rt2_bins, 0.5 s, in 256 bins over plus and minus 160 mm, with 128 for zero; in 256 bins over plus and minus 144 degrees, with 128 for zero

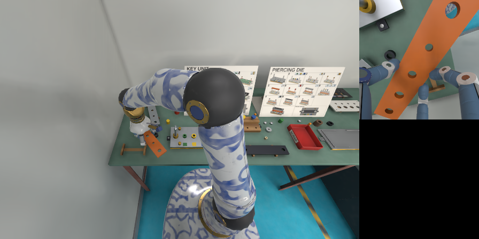R 351 317 115, 0 0 -100, -64 77 0, 44, tips 0 -42 147, 16 17 143, -15 18 142. Base. Camera 16 152 687, 61 0 -79, 0 -100 0

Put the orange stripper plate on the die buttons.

0 137 98 141 128 128 110 204 128 128 128 128 128 128 128 128 128 128 128 128
